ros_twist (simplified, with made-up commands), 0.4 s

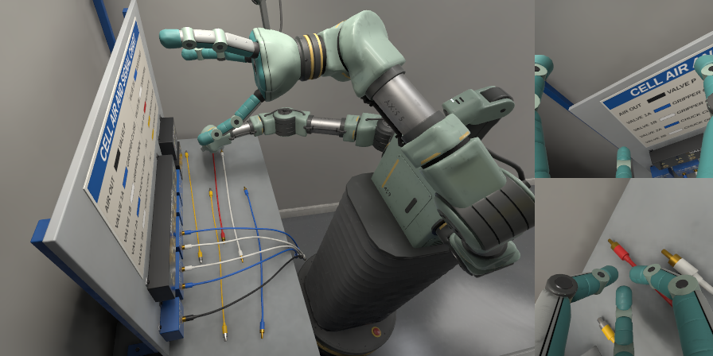R 628 -557 904, 2 -69 -72, -2 72 -69, 15, tips 0 -15 147, 13 8 147, -13 8 146. L 655 40 1536, 98 0 -17, 0 -100 0, 142, tips 0 82 147, 71 -41 147, -71 -41 147. Base. Camera 639 403 1732, -19 -65 -74, -98 20 8

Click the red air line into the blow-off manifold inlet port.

right_twist: {linear: {x: -0.003, y: -0.059, z: -0.052}, angular: {x: 0.00, y: 0.01, z: -0.04}}
right_gripper: {position: 0.014}
right_thumb: {thumb_x: 0.000, thumb_y: 0.000, thumb_z: 0.000}
right_index: {index_x: 0.000, index_y: 0.000, index_z: 0.000}
right_middle: {middle_x: 0.000, middle_y: 0.000, middle_z: 0.000}
left_twist: {linear: {x: 0.000, y: 0.000, z: 0.000}, angular: {x: 0.00, y: 0.00, z: 0.00}}
left_gripper: {position: 0.142}
left_thumb: {thumb_x: 0.000, thumb_y: 0.000, thumb_z: 0.000}
left_index: {index_x: 0.000, index_y: 0.000, index_z: 0.000}
left_middle: {middle_x: 0.000, middle_y: 0.000, middle_z: 0.000}
cmd_vel: {linear: {x: 0.000, y: 0.000}, angular: {z: 0.000}}
